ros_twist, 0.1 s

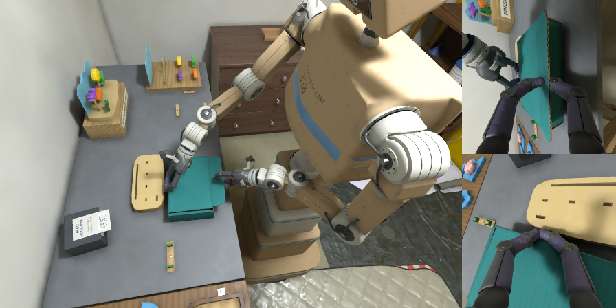R 544 9 62, 52 44 -73, 23 -90 -37, 0, tips 0 -5 145, 0 6 146. L 355 5 86, 76 -40 -51, -54 3 -84, 0, tips 0 15 147, 0 3 139. Base. Camera 442 512 926, -15 -58 -80, -98 16 7

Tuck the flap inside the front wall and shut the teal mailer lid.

right_twist: {linear: {x: 0.000, y: 0.000, z: 0.000}, angular: {x: 0.00, y: 0.00, z: 0.00}}
right_gripper: {position: 0.000}
right_thumb: {thumb_x: 0.000, thumb_y: 0.000, thumb_z: 0.000}
right_index: {index_x: 0.000, index_y: 0.000, index_z: 0.000}
left_twist: {linear: {x: 0.011, y: 0.000, z: -0.011}, angular: {x: 0.00, y: 0.00, z: 0.00}}
left_gripper: {position: 0.000}
left_thumb: {thumb_x: 0.000, thumb_y: 0.000, thumb_z: 0.000}
left_index: {index_x: 0.000, index_y: -0.014, index_z: 0.015}
cmd_vel: {linear: {x: 0.000, y: 0.000}, angular: {z: 0.00}}
